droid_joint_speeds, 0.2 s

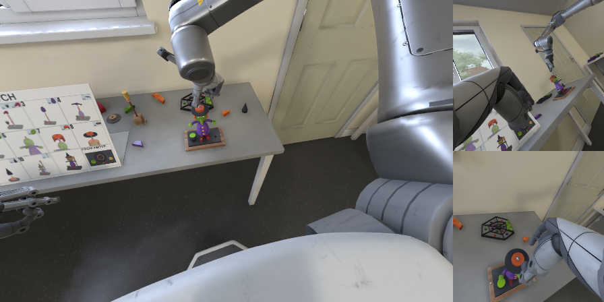R joints 118 47 -109 107 -103 72 -39, 610 -91 206, 21 23 -95, 66 -75 -4, 26, tips 15 21 122, 17 79 123, 6 47 80, -11 43 71. L joints -35 110 -9 114 -130 -55 -150, 402 354 142, 47 -62 -62, -43 45 -78, 0, tips 23 -48 87, 19 -52 134, 7 -47 80, -11 -44 71. Torso joints 621. Base. Camera 125 -20 552, 57 -19 -80, -31 -95 0

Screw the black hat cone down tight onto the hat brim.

[0.00, 0.00, 0.00, 0.00, 0.00, 0.00, 0.00, 0.77, 0.000, 0.002, 0.000, -0.004, 0.014, 0.001, 0.005, 0.000, 0.004, 0.002, 0.000, 0.005, 0.00, 0.00, 0.00, 0.00, 0.00, 0.01, 0.00, 1.00, 0.000, 0.000, 0.000, 0.000, 0.000, 0.000, 0.000, 0.000, 0.000, 0.000, 0.000, 0.000, 0.000, 0.001, -0.003, 0.00]
